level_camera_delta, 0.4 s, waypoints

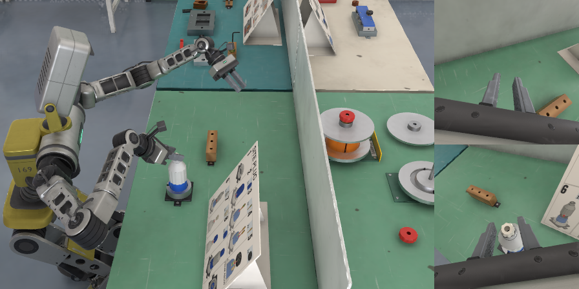R -151 1041 1203, 61 64 47, 61 0 -79, 38. L 68 1033 1572, 63 57 -52, -64 0 -77, 23. Base. Camera 1214, -1 64 77, 100 2 0

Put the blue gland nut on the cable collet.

R485473459500511500500 L500500500 B500500500
